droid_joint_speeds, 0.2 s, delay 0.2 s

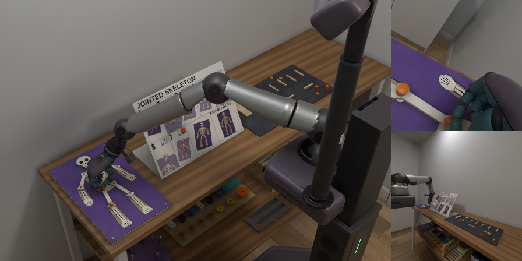R joints -31 79 24 44 7 32 -53, 562 525 36, -1 0 -100, 20 98 0, 0, tips 18 37 107, 19 51 108, 7 44 74, -10 40 66, -22 39 60. Torso joints 738. Base. Camera -560 1057 1364, 57 -49 -66, -65 -76 0

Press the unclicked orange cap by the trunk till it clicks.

[0.00, 0.07, 0.01, -0.05, 0.00, -0.02, -0.03, 1.00, 0.000, -0.013, -0.004, 0.000, 0.000, 0.000, 0.000, 0.000, 0.000, 0.000, 0.000, 0.000, 0.000, 0.000, 0.000, 0.000, 0.000, 0.000, 0.00]
